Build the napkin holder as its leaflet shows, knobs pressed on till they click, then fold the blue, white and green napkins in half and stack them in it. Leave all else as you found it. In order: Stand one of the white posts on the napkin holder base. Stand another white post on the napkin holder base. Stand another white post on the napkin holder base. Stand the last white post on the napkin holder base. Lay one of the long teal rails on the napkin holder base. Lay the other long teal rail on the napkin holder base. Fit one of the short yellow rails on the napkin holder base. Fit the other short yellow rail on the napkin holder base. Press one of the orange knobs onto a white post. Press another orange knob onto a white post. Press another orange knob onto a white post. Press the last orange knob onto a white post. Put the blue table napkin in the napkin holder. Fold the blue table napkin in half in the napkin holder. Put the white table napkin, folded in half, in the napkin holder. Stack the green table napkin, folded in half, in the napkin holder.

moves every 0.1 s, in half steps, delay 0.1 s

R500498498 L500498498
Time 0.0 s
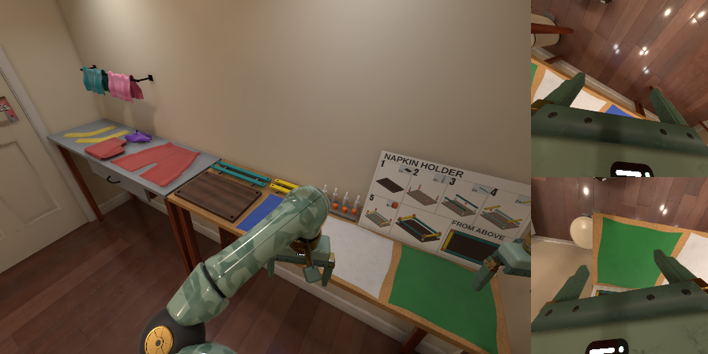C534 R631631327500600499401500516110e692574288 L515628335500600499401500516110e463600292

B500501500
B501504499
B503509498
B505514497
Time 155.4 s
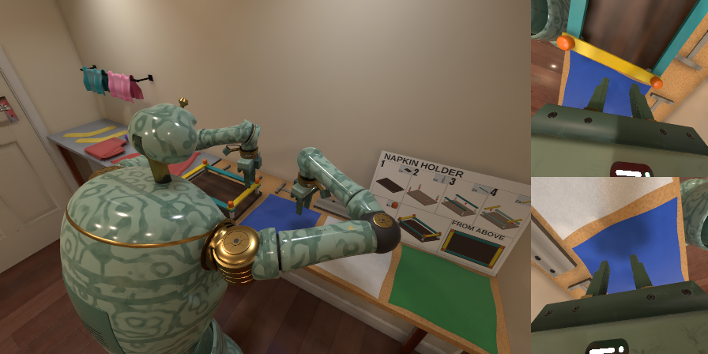C534 R531652415497600503432501427035e560603347 L484644444499600499538501592036e418609468

R502516490496474497500 L535552484500516498500
R501510492498482498500 L524542490500512498500
R501504494498490498500 L511522496e510530488
hold
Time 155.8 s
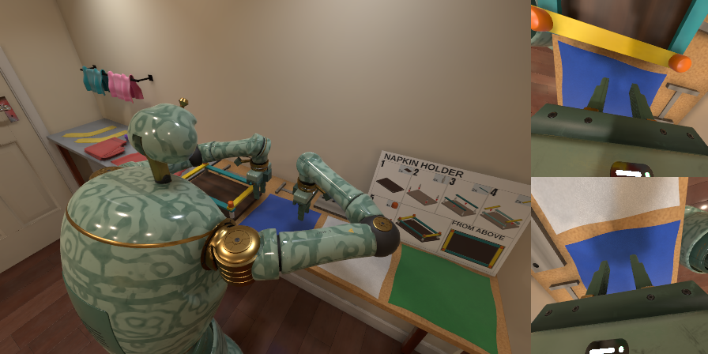C534 R531655412499600500448500414035e560606346 L492655440499600500550501587036e426619463

R498500500 L500500500
hold
hold
hold
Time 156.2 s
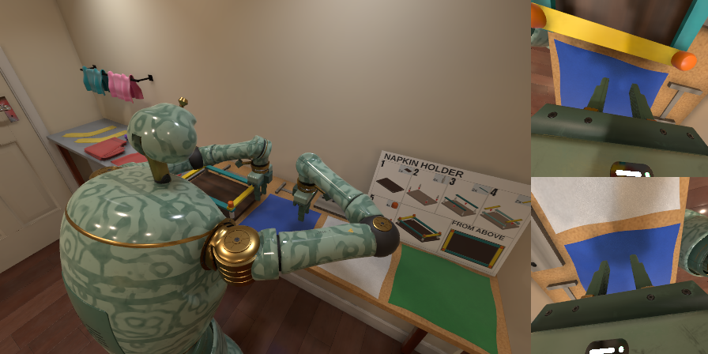C534 R531656412500600500449500414035e560606346 L493655440500600500550500587036e426621462

hold
R500498498 L498496498
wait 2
L500500500
hold
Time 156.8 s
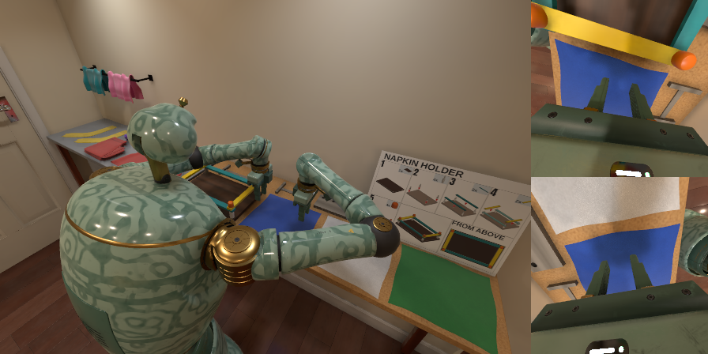C534 R532655412500600500449500414035e560606346 L493655440500600500550500587036e426621462

R498508498 L499508496
R501526494 L497526491
R501544492 L498544489
R501556492 L498556488
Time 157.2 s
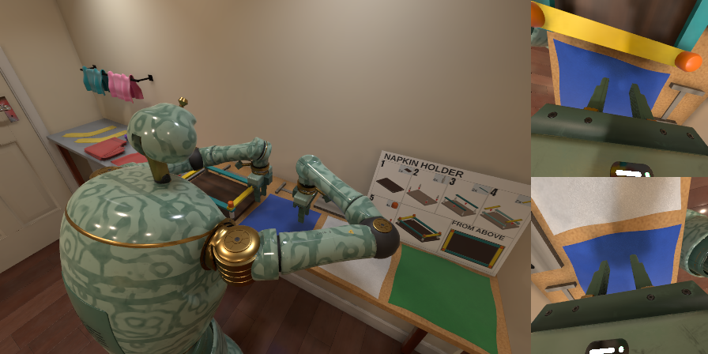C534 R532658412500600500449500414035e560607346 L493658439500600500550500587036e426623462

R501554492 L498554489
R501544494 L497544493e496544489
R500532498 L499532496
R500522500 L500522498
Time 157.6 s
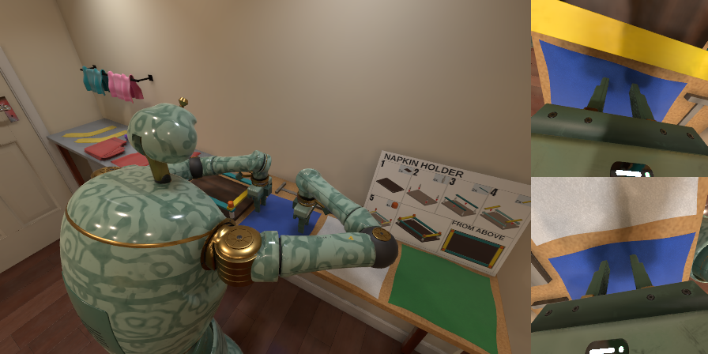C534 R532670410500600500449500414035e561613344 L492669437500600500550500587036e425633460

R498512500 L498514500
R498504498
hold
hold
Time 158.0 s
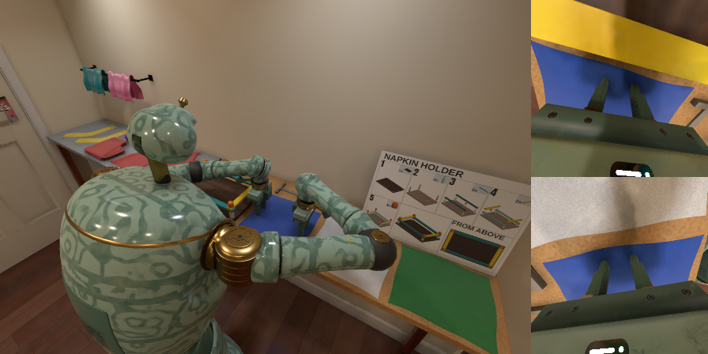C534 R532673410500600500449500414035e560615344 L492673437500600500550500587036e425636459

hold
R498504498500500500495 L500502500500500500494
hold
R500504500
hold
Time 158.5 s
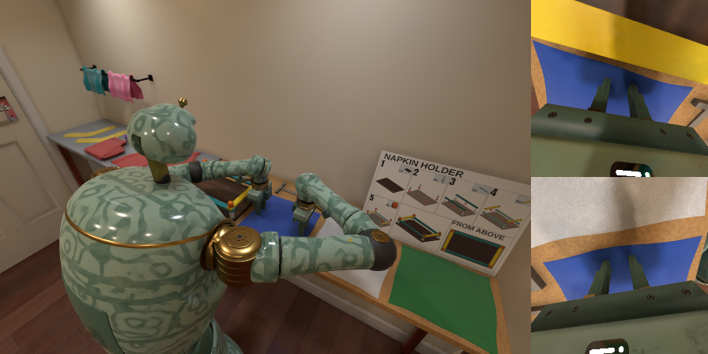C534 R532673410500600500449500414030e560615344 L492673437500600500550500586030e425636459

R500502500500500500495 L500502502500500500495
hold
hold
R500504500502500500494 L500502500502500500495
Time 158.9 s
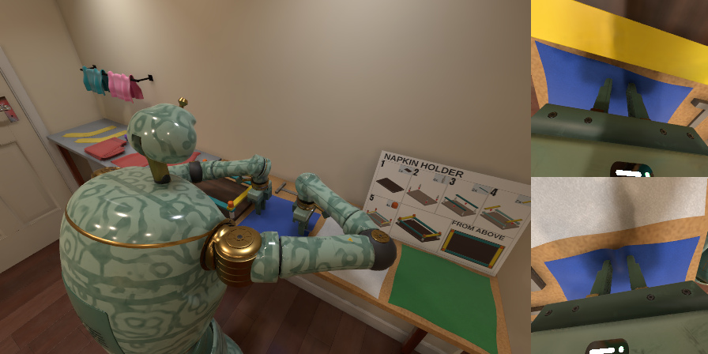C534 R532673410500600499449499414026e560615344 L492673437500600499550500586025e425636459

hold
hold
R500504500500500500495 L500502502500500500495
hold
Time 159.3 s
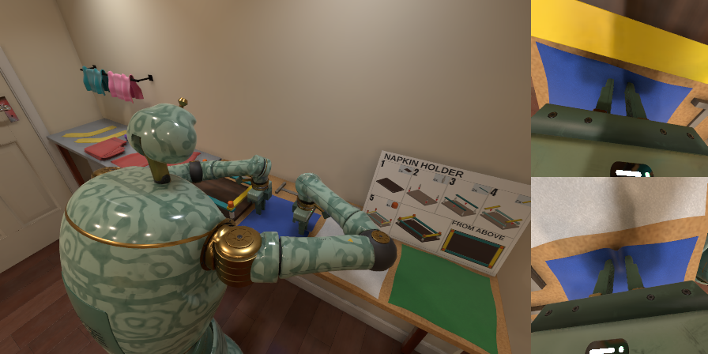C534 R532673410500600500449500414020e560615344 L492673437500600500550500586020e425636459

hold
R502504500500500500495 L500502502500500500495
hold
hold
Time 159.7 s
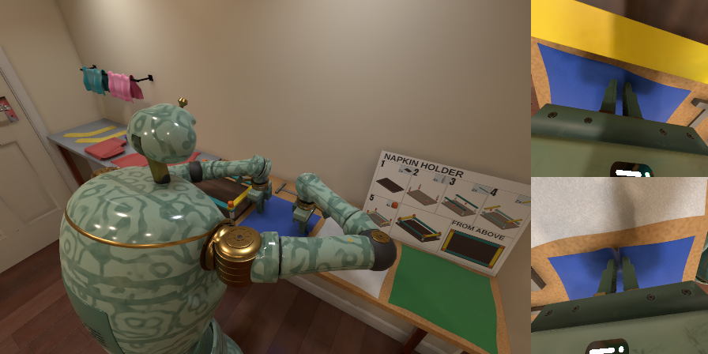C534 R532673410499600500449499414011e560615344 L492673437500600500551500586011e425636459

R502504500500500498497 L500502502500500500497
R502504500500500498497 L500502502500500500497
hold
L500502502500500500495
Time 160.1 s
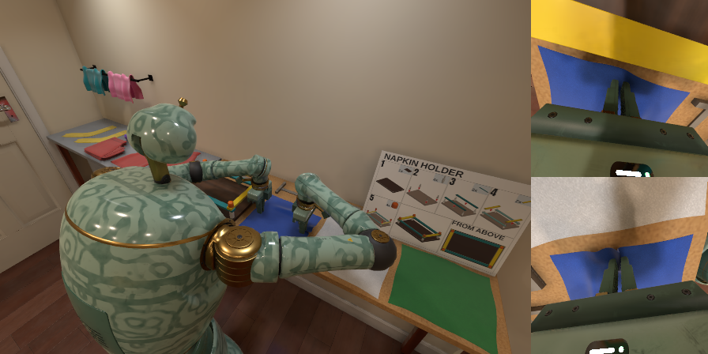C534 R532673410500600500449500414007e560615344 L492673437500600500551500586006e425636459

hold
hold
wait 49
L500494500
L500488500502500500525
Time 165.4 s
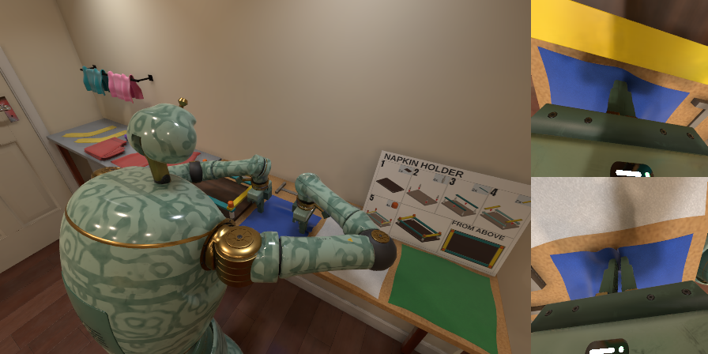C534 R532673410500600500449500414007e560615344 L492673437500600500551500586000e425636459

R500504500500500500495 L500486500
L500488500500500500535
hold
hold
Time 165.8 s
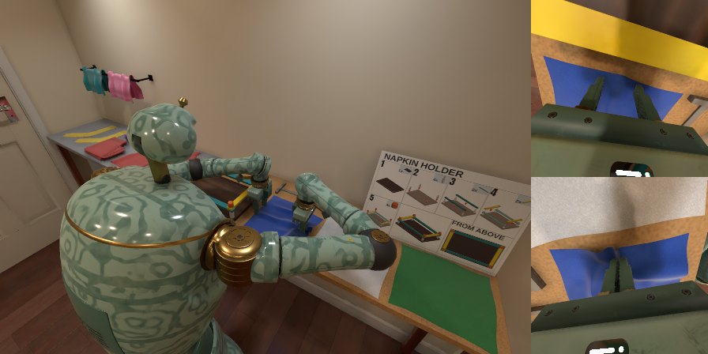C534 R532673410500600499449499414003e560615344 L492670437500600500551500586051e425633459

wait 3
L509504497
L515508492
L513512494
L509514495
